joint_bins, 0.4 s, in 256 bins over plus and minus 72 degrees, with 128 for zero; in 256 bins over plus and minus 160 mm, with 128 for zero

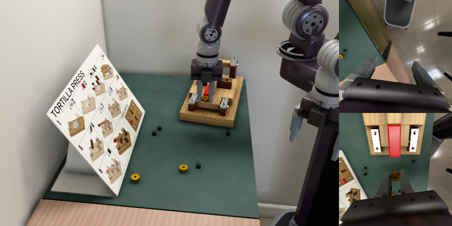R joints 40 12 38 115 1 15 -78, 278 -371 997, 0 0 -100, -60 80 0, 24. L joints -31 10 33 104 0 32 31, 350 14 1056, 0 0 -100, 0 100 0, 94. Torso joints 820. Base. Camera 1078 224 1602, -60 -57 -56, -68 73 -1

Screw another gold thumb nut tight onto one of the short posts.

141 130 125 123 127 135 58 1 128 128 128 128 128 128 128 255 128 128 128 128
